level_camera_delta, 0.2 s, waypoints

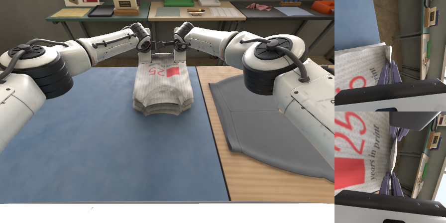R 42 368 669, -8 67 74, -2 -74 67, 7. L -90 368 664, 3 67 74, -2 -74 67, 7. Base. Head 0 53. Camera 484, 0 80 61, 100 0 0

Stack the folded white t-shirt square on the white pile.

R500500500500500500519 L500500500500500500519 B500500500
